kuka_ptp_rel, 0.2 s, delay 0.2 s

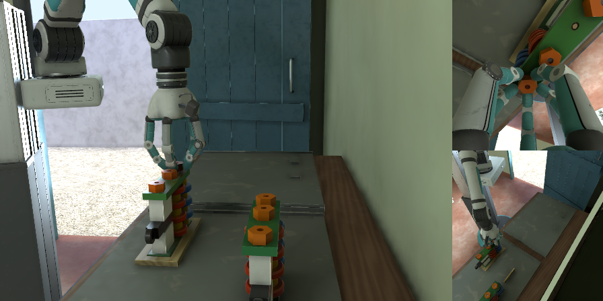R joints 64 41 93 0 46 158, 315 -521 156, 0 0 -100, -75 66 0, 29, tips 0 -24 146, 21 -7 146, 12 17 147, -13 18 146, -23 -7 147. Torso joints 771. Base. Camera 213 -1340 358, 24 95 -22, 97 -25 -3

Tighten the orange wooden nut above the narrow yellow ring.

PTP_REL {A1 0.03, A2 0.10, A3 -0.29, A4 -0.10, A5 0.19, A6 -22.88}
GRIP(32.2)
SET_thumb({thumb_x 0.0, thumb_y -0.5, thumb_z 1.2})
SET_index({index_x 1.4, index_y 0.2, index_z 1.2})
SET_middle({middle_x 0.3, middle_y 1.3, middle_z 0.2})
